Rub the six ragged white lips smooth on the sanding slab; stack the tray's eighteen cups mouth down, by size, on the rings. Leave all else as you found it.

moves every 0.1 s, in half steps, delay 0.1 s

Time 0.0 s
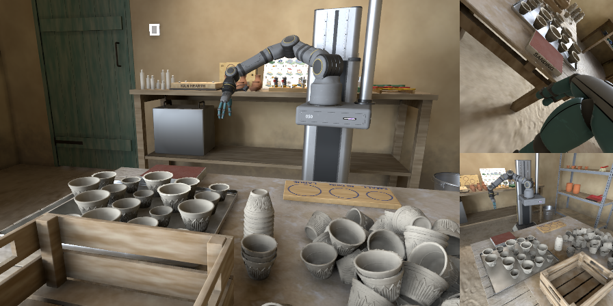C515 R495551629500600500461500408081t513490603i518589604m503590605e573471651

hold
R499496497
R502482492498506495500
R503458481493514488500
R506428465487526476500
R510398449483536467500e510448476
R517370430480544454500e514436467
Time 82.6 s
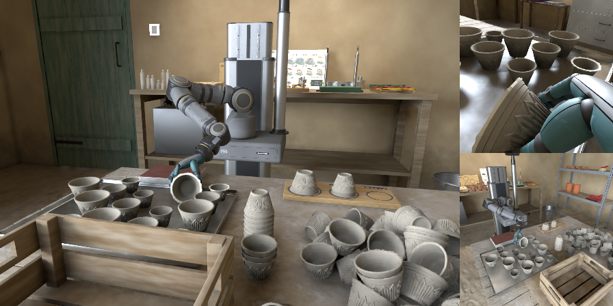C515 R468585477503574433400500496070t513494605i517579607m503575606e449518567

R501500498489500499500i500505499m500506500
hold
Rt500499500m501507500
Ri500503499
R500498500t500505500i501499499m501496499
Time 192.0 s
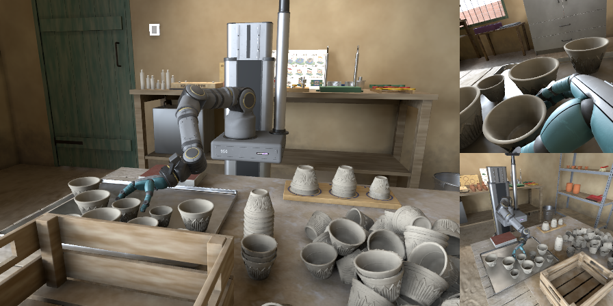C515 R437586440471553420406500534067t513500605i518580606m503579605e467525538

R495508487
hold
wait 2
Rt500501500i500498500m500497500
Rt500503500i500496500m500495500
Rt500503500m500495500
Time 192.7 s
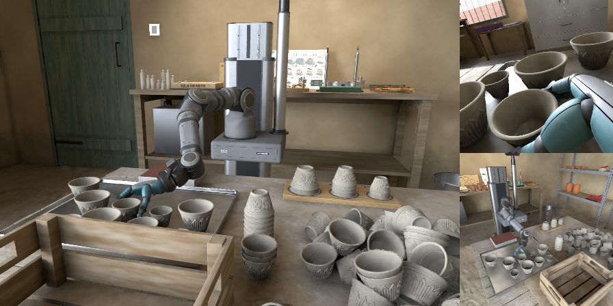C515 R436587437472553420406500534066t513500605i518579606m503578605e469528536

Rt500503500i500496500m500495500
Rt499503500i500496500m500495500
Rt499503500i500496500m500495500
Rt500503500i500496500m500495500
Rt500503500i500496500m500495500
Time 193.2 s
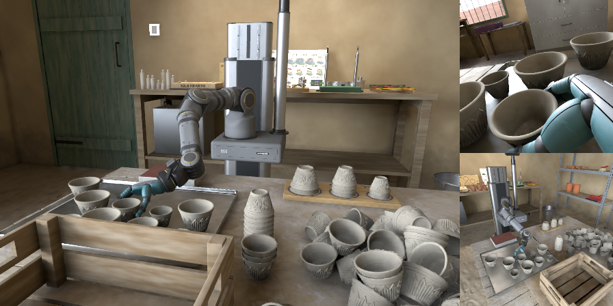C515 R436587437472553420406500534055t513504605i518573606m503571605e469528536

Ri500496500m500495500
Rt500498500i500501500m500495500
Rt500504500i500498500m500499500
Rt501510500i500495500
R502496501t501516499i499492499m500498499
R508482511511496496500t501514499m500496499
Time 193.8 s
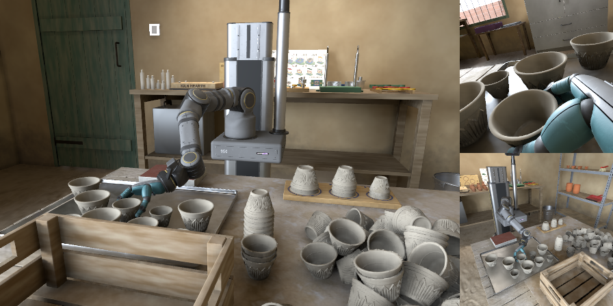C515 R436587437472553420406500534050t513506605i518570606m503567606e469528536

R519468525524492492500t501514499i500490499m500494499
R537462547545486486500m500493499e469434536
R554468567563480482500e471426541
R568478580577476480500e480430537
R574486585586472480500e491440527
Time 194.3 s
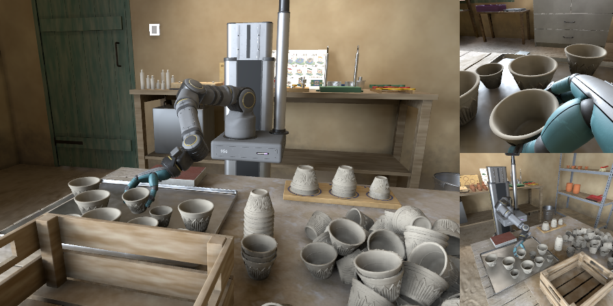C515 R442583445482573434404500526048t513507605i518570605m503566605e466519540

R577492587589472482500e503454513
R579496588590472484500e512468499
R579498588590472489500
R579500584589474491500
R570504575580476495500
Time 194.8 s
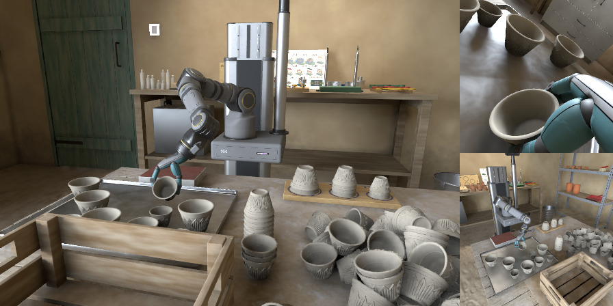C515 R458582464498599485400499507048t513507605i518569605m503566605e466510543

R560512563568480498500
R542518545549486500500
R530522530534490499500
R514516516
R505510507509498500500
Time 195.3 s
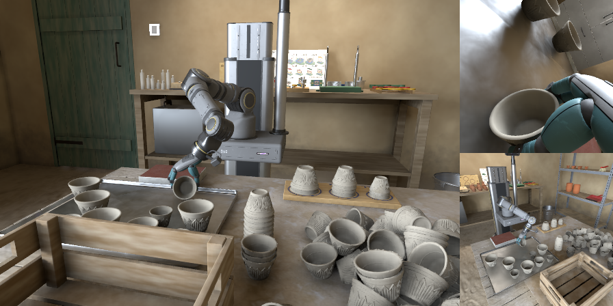C515 R468585476499597524400500495048t513507605i518569605m503566605e471510538

hold
hold
hold
Rt500510499i499493499m501496499
Rt500503500i500498500m500499500
Rt500499500i500501500m500501500
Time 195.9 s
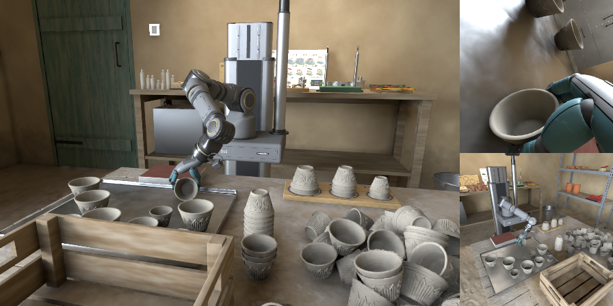C515 R468586477498596526400500495048t513507605i518569605m503566605e472511537

R499498502496500500500i500502500
R501498503481500497500t500499500i500502500m500502500
R499496506463500498500t500498500i500502500m500503500e464476542
R498496508439500497500t500494500i500505500m500507500
R497498510419500496500t500494500i500506500m500510500
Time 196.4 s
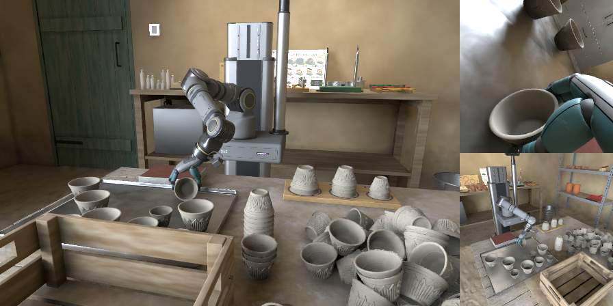C515 R468586477499598518400500495053t513505605i518572605m503568606e469509540

R500500513408500497500t500497500e444464591
R502502514402500494500e448482588
R504504515402500494500e453500577
R503506513405500493500e458520562
R506508510417498492500e461540548
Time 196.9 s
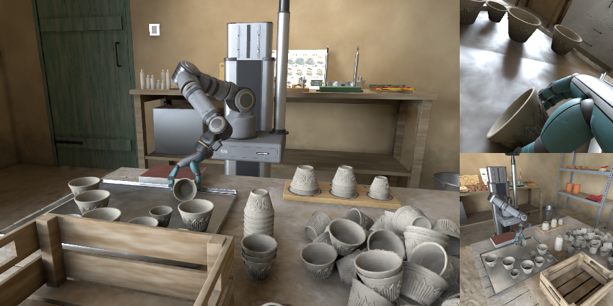C515 R468586477501591459400498495066t513500605i518578605m503578606e458504556

R505506507429498494500
R504504504453498495500
hold
hold
R501500498497500501500
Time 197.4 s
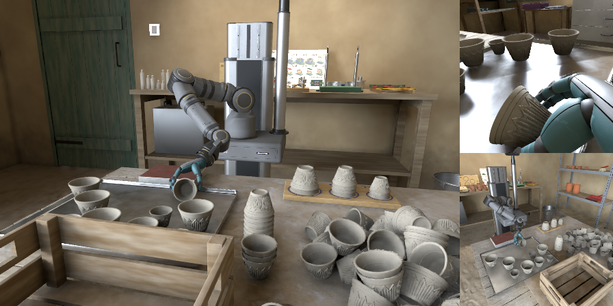C515 R469586477504565424400500495066t513500605i518578605m503578606e453511563

hold
hold
hold
Ri500499500m500499500
Rt500505500i500495500m500495500
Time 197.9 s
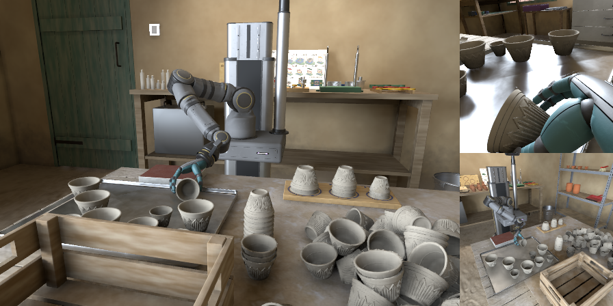C515 R469586477504564423400500495066t513500605i518578605m503578606e452511563

hold
Ri500495500m500495500
Rt500504500i500495500m500495500
Rt500504500i500495500m500495500
Rt500504500i500495500m500495500
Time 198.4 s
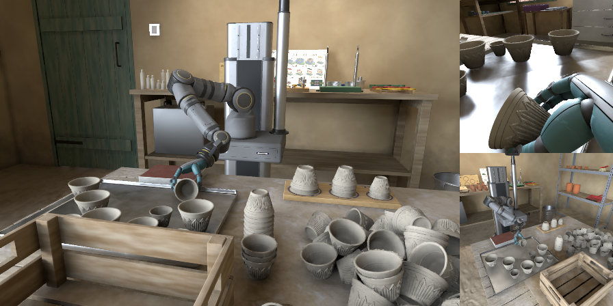C515 R469586477504564424400500495055t513505605i518572605m503572606e453511563

Rt500499500i499500500m500495500
Ri500501500m500495500
Rm500494500
Rt500506500i500497500m500499499
Rt500512500i500493500m500499499
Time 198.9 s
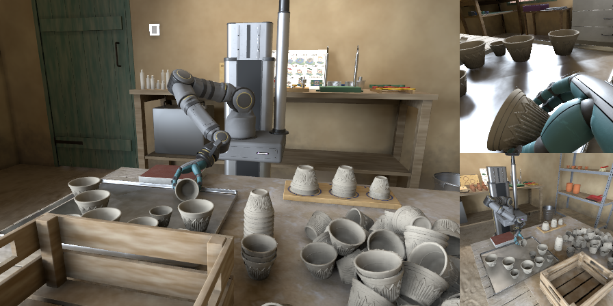C515 R469586477504564424400500495052t513504605i518571605m503565606e453511563

R500498500t501517499i500490499m500498499
R509484500504494500500m500496499
R525462499513484500500i500490499m500494499
R555440498526468502500
R584426497539452506500t501514499
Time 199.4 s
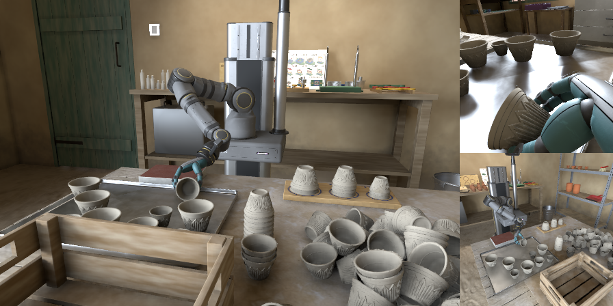C515 R470585477506566425400500492048t513507605i518570605m503566605e453509564

R611424497550438511500i499490499e558390509
R627426496556432517500e570396499
R637432494556428521500e574414485
R641436494556428527500e574432472
R646440494553426533500e572452458
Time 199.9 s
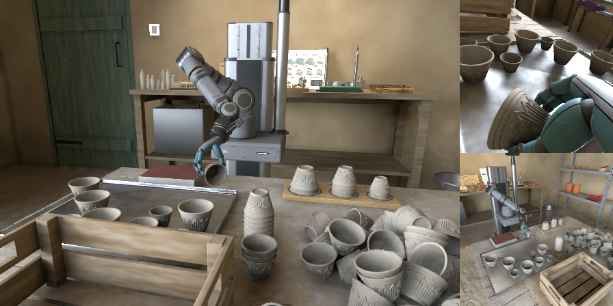C515 R491571477523587456411501455048t513507605i517569605m503566605e464489565

R648444495549426540500e568472444
R648450497545426544500e569488432
R650456498541426547500
R651462501537428552500
R651466501531428555500
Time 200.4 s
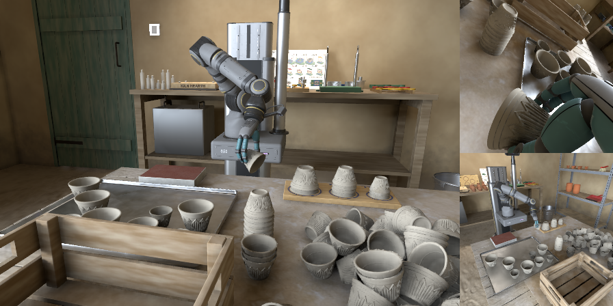C515 R520561478508600497443502418048t513507605i517569605m503566605e478482553

R653470502524428561500
R652474504518426563500
R655480507511426563500e627528438
R655484507504426564500e631534451
R654490509496428563500e634538464
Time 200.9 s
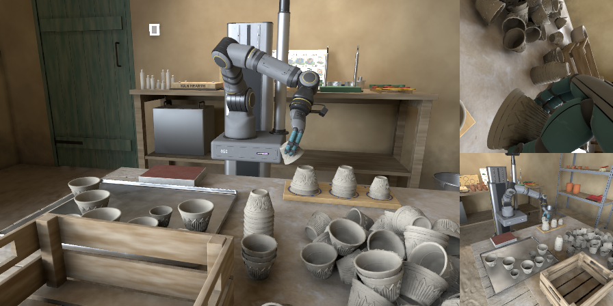C515 R549555478464593507489504401048t513507605i517569605m503566605e501485538

R653496511489428564500e636538478
R648506513483430561500e630540490
R640516514479432556500e621542499
R616532513480442546500
R589544510481454533500
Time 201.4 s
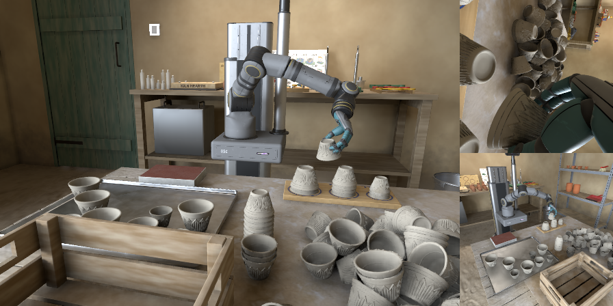C515 R578554479431569476536503407048t513507605i517569605m503566605e527493533

R553540506488472521500t499514499m501495499
R528526503493484510500
hold
hold
hold
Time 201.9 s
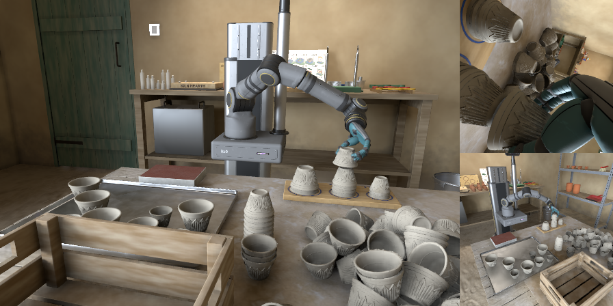C515 R590560480429555456554503416048t512507605i517569605m503566605e537499534

hold
R498518499
R499538497499500497500
R500554496
R500556496
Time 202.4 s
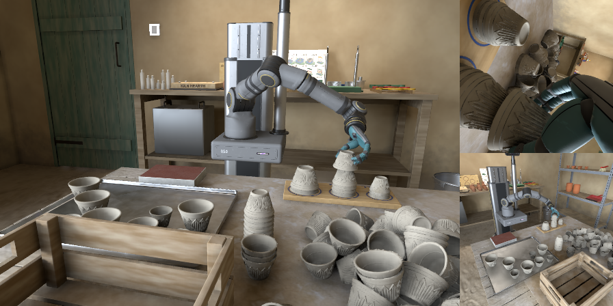C515 R590564480429555455555502416048t512507605i518569605m504566605e537500534

R501546498501500498500
R500534500
R500520500
Rt501515499
hold
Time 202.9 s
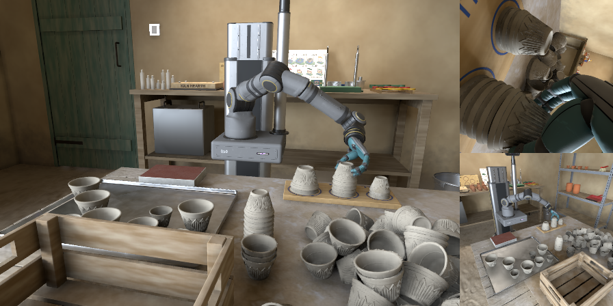C515 R590572479430555455554502416048t512507605i517569605m504566605e539504532

hold
Rt501507500i500495500m500498500
Rt499500500i501500500m501500500
Rt500499500i500501500m500501500
R496494500501502498500t500499500i500502500m500502500
R493472501503508495500t500498500i500502500m500502500
R485446499506516487500t500498500i500503500m500503500
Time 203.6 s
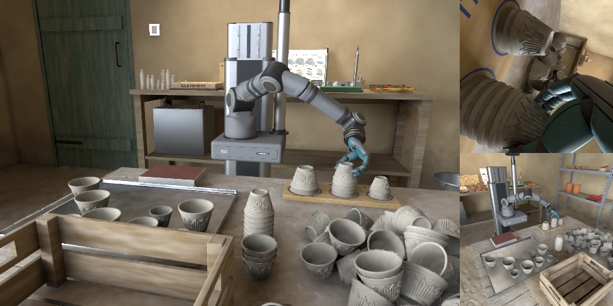C515 R590572479430556456554502416052t512505605i517571605m503567606e540505532

R458420490512532475500t500494500i500507500m500511500e452458498
R425406481519548462500t501496500i500506500m500510500e424450496
R393404469519560452500t501498500
R374410462518566444500
R364420460511568441500
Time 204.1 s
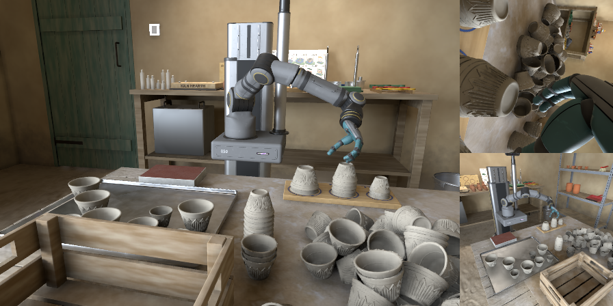C515 R581558477434571477534501406065t512500605i518578605m503578606e529497532

R360428458508570439500
R356436458501570440500
R353442459494570439500e383468534
R350452460488572438500
R350462461483572440500
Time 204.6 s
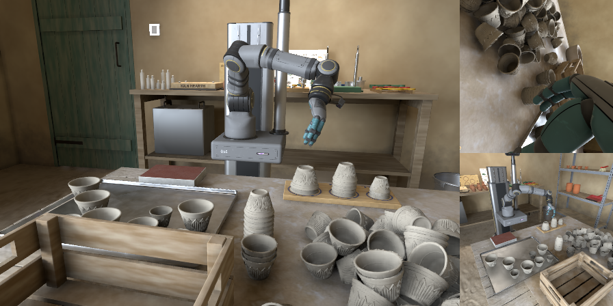C515 R554545470465594506487501401066t513500605i518578605m503578605e506487536

R349474463477572442500
R350482464471572446500
R350494466463572448500
R351504467459574453500e426492559
R352516469454572457500
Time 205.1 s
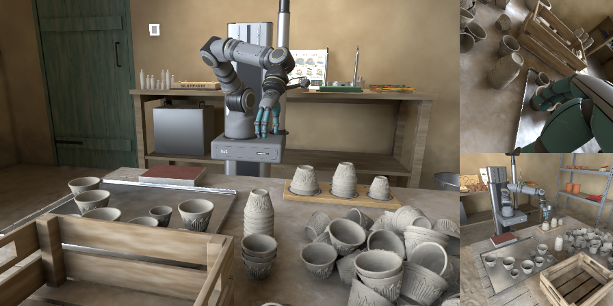C515 R526540462507600496442501419066t513500605i518578605m503578605e486483547

R357526469451572460500
R359538470448572465500
R361546469445572471500e471512517
R363558470442572478500e473526496
R367566470441570484500e474542476
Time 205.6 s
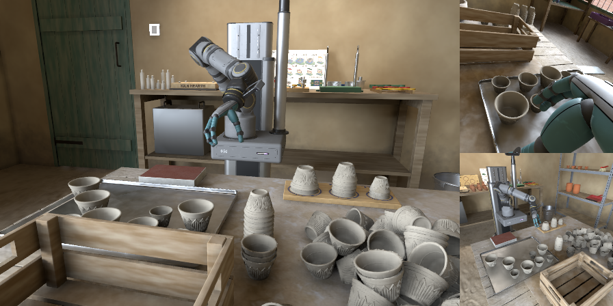C515 R497545454521587456410500457066t513500605i518578605m503578605e476483555

R372578470440568490500e473562455
R379590469441566493500e476584439
R390608470445562499500e480606428
R408622475452554503500e491620424
R435622483466540506500e500614433
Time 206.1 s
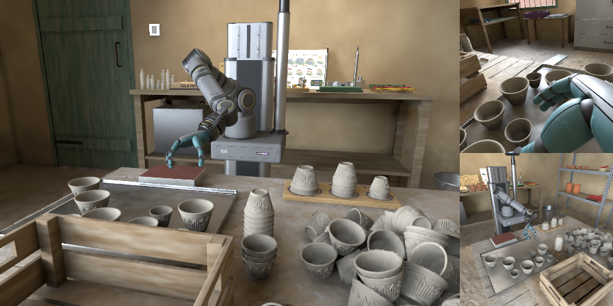C515 R471560447498561421400501503066t513500605i518578605m503578605e470495547

R461608489478524505500
R482572496489512504500
hold
R497514501
hold
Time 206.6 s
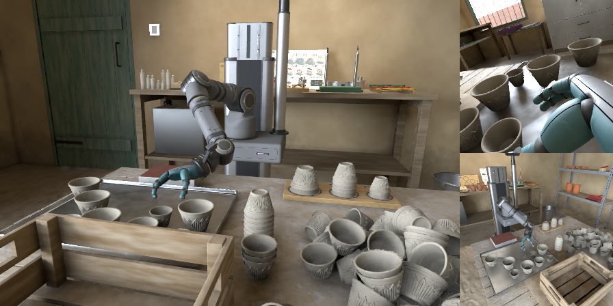C515 R462578444482547414402500521066t513500605i518578605m503578605e471512538

hold
hold
R496516480t500502500i500499500
R494532462t500504501i500496501m500499500
R492544449t500501500i500497500m500498500
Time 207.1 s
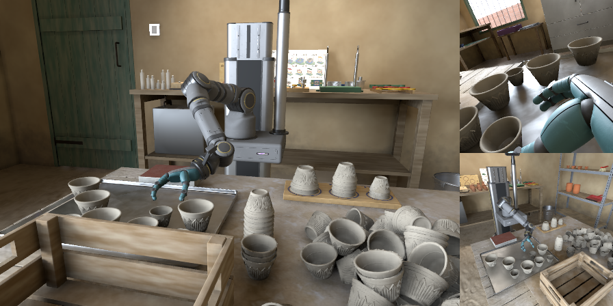C515 R461580443481547414402500521065t513501605i518578605m503578605e471513537

R491542446t500501500m500499500
R491534451t500506500i500497500m500498500
R492526458t500499500i501500500m500498500
R493516474t499500500i500498500m500499500
Rt500505500i500496500m500497500
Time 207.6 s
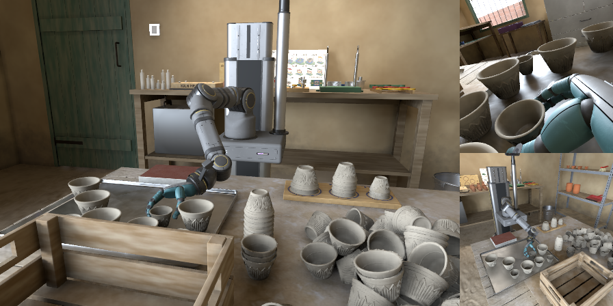C515 R460587433481547414402500521057t513505605i518574605m503576605e476523531

Rt500499500i500499500m500499500
Rt500505500i500497500m500497500
Rt500498499i500503500m500500499
hold
Rt500501500i500495500m500495500
Rt500505500i500496500
Ri500496500
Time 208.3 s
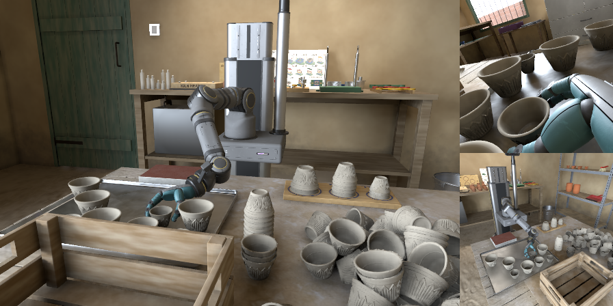C515 R459588432481547414402500521055t513505604i518572606m504573605e477525531

Rt500504500i500495500m500495500
Rt500504500m500495500
Rt500504500i500495500m500495500
Rt500499500i500501500m500495500
Rm500495500
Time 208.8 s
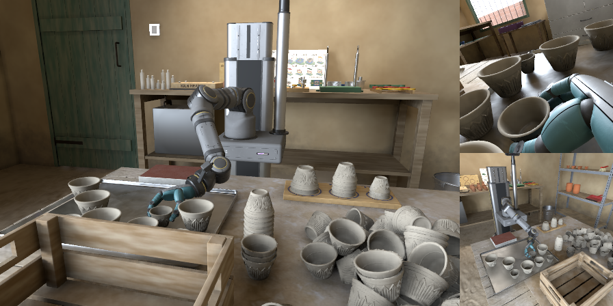C515 R459588432481547414402500521043t513510605i518566606m504565605e477525531

Rt500501500i500499500m499500500
Rt500507499i500495499m500500499
Rt501513499i500492499m500498499
Rt501515498i500491499m500496499
R504490506505500498500
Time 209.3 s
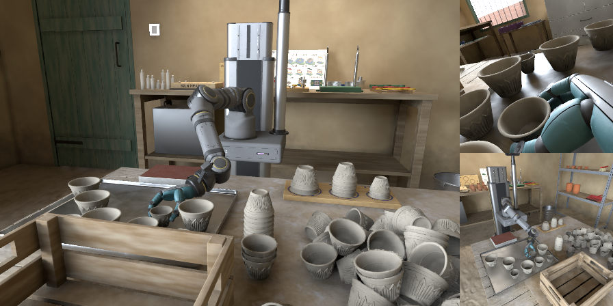C515 R459588432481547414402500521041t512511604i518565605m503563605e477525531

R509474518515500496500t501514498i499490498m500494499
R517462537533500492500i499489498
R531464560553500488500
R539474579571500484500e482432527
R547484590583500481500e488444523
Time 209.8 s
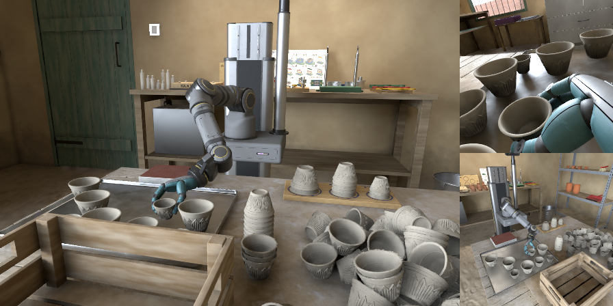C515 R462584437483559421402500521039t513512604i517565605m503562605e475517533

R549490595590500480500e497460516
R552494597590498480500e504474506
R552496597590498480500
R551500596590500480500
R546504587583500481500
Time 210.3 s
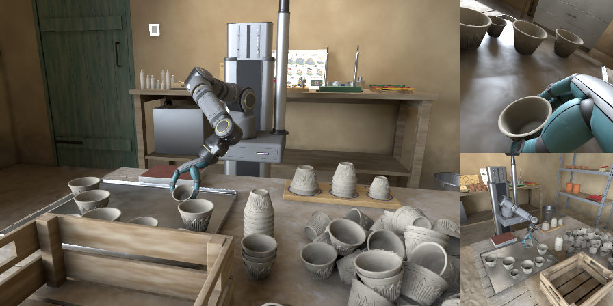C515 R471583457492594467402500521039t513512604i517565605m503562605e474509536

R542510577573500483500
R533516561558500486500
R523520543541500489500
R513520524525500494500
R505514512
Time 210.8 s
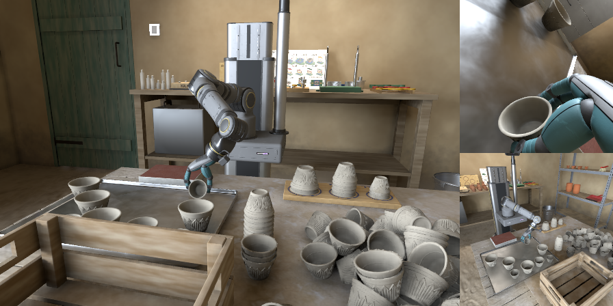C515 R479585473503599514402500521039t513512604i517565605m503562605e478512533

hold
hold
hold
Rt500511499i500493499m501496499
Rt500504500i500498500m500499500
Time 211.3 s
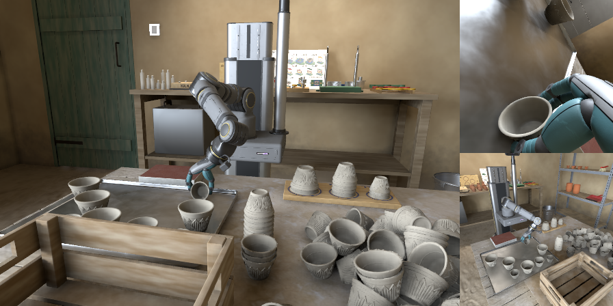C515 R480587474504598519402500521039t513512604i517565605m503562605e479513532

Rt500499500i500501500m500501500
R499498502496500500500t500499500i500501500m500501500
R501498503483500503500t500499500i500502500m500502500
R500498504465500507500t500498500i500502500m500503500
R501498507445500513500t500495500i500506500m500507500e461458543
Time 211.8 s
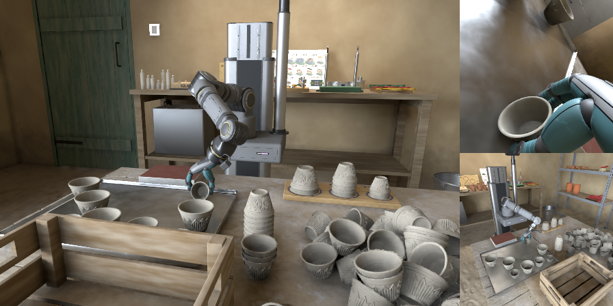C515 R480587474503599514402500521044t512510605i518567605m503564605e478512532

R502498510428500516500t500494500i500506500m500509500
R505500512415500518500t500497500i500504500
R505502512411500518500e476462539
R507506512411500518500e483478525
R505508512414500516500e490498511
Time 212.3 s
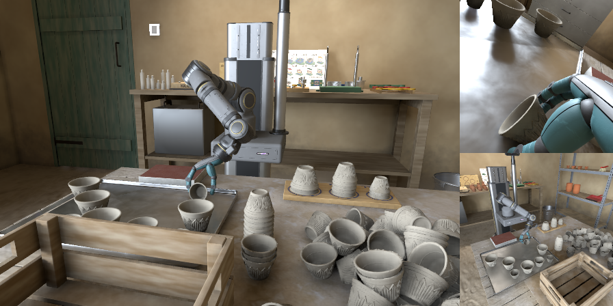C515 R480587474491593463402499521056t512505605i518573605m503573605e471503541

R506508510422500513500e497512496
R505508507437500511500e501520489
R505504503456500507500
hold
R500500500
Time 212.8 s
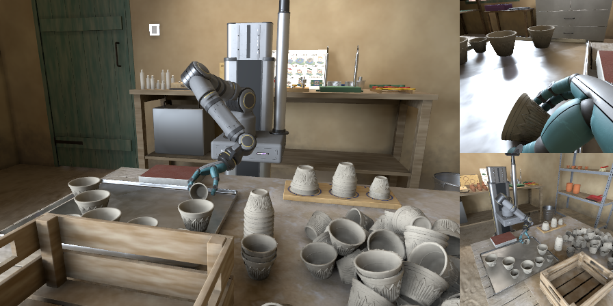C515 R481588475484566426402500521056t512505605i518573605m503573605e470505541

hold
hold
R500500500
Rt500505500i500495500m500495500
hold
Rt500505500i500495500m500495500
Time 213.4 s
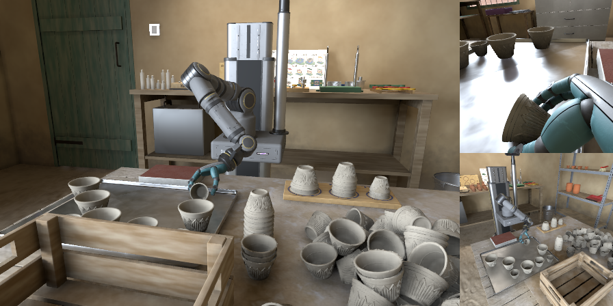C515 R481588475484564425402500521051t512507605i518571605m503571605e470505541

Rt500504500i500495500m500495500
Rt500504500i500495500m500495500
Rt500499500i501500500m500495500
Ri500501500m500495500
Rm500495500
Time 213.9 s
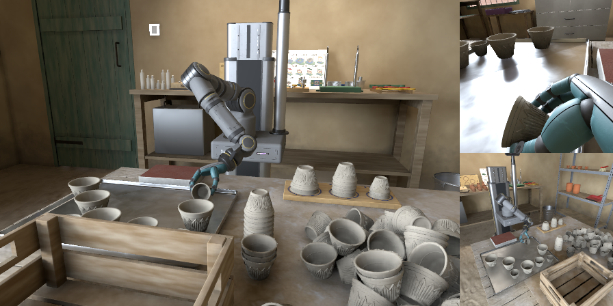C515 R481588475484564425402500521044t512510605i518567605m503564606e470505541

Rt500505500i500497500m500499500
Rt501511499i500493499m500499499
Rt501516498i500490499m500498499
Rm500496499
R506488501504496500500t501515498i499490499m500494499
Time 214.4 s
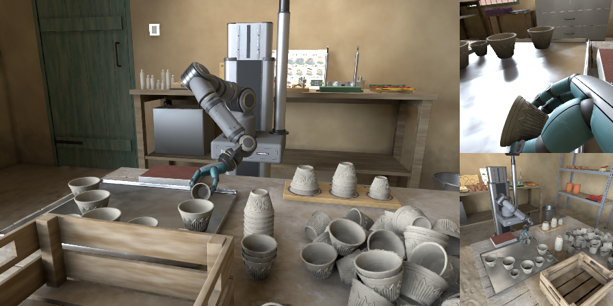C515 R481588475484564425402500521040t513512604i518565605m503563605e470505541

R520468501509488500500
R547448501521476499500
R577434498534458499500i500490498
R602430497544444502500e521428535
R618432496549434504500e525434530
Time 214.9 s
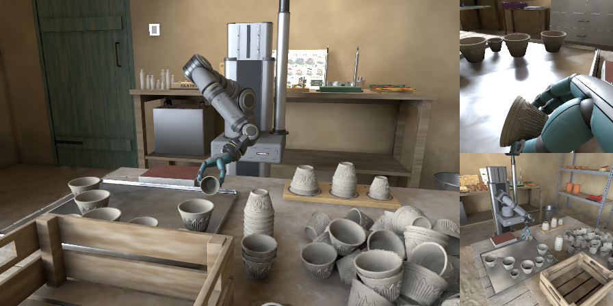C515 R489580475495573432400499507039t513512605i518565605m503562606e472498544

R625436495551430510500e528448520
R631440493551426514500e534458508
R633444492551426519500e540470495
R635448493548424524500e545482482
R637452494548424530500e553494468
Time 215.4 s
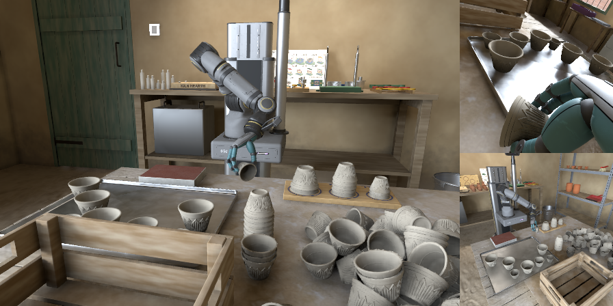C515 R515569475513592464409497459039t513512605i518564605m503562606e478488547

R637454494544424533500e561502459
R639458495540424537500e572508453
R640462496535424542500e583512449
R642466497531424546500e594518450
R641470498525424548500
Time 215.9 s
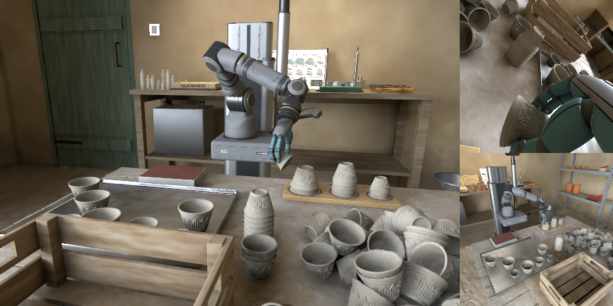C515 R542560475498600496443496418039t513512605i518564605m503562606e491488539

R642474501519424552500
R642478501514424554500
R641482503507424555500
R642486505502424555500
R641490507498422555500
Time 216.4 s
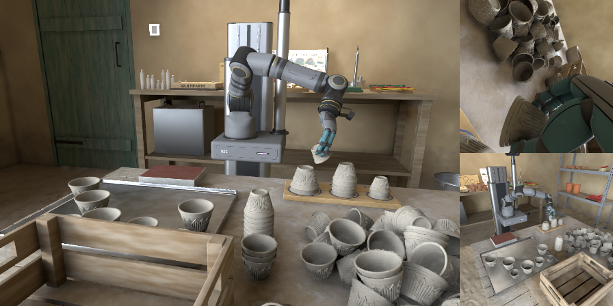C515 R570556475463593497494495400039t513512605i518564605m503562606e513492532

R641494507491422554500
R640502506485422553500e600540509
R637512507480422550500t500515498
R630528508477426547500
R621548508475430541500
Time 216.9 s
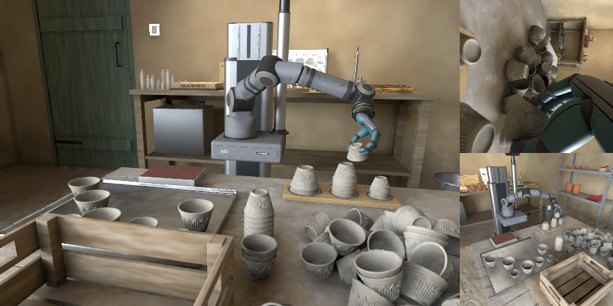C515 R597555475441572465548496412039t512512605i518564605m503562606e535499533

R597566508477444533500
R566576506483460521500
R536566504488476510500
R515542501
hold
